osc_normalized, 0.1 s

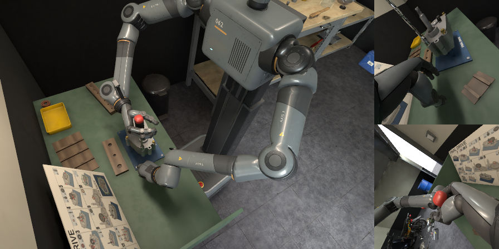R 457 10 1137, -64 77 2, 74 62 -25, 12, tips 17 32 124, 25 62 125, 6 60 125, -14 63 121. L 514 71 880, 0 0 -100, -22 97 0, 58, tips 16 -9 124, 27 -84 125, 6 -84 125, -13 -40 67. Base. Camera 698 392 1807, -42 -39 -82, -77 62 10

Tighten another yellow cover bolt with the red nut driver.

[-0.003, 0.003, 0.000, 0.000, 0.000, 0.000, 0.95, 0.000, 0.013, 0.000, -0.002, -0.018, 0.000, 0.000, -0.012, 0.000, 0.001, -0.010, 0.000, 0.000, 0.000, 0.000, 0.000, 0.000, 0.000, -0.21, 0.000, 0.000, 0.000, 0.000, 0.000, 0.000, 0.000, 0.000, 0.000, 0.000, 0.000, 0.000, 0.000, 0.000, 0.000]
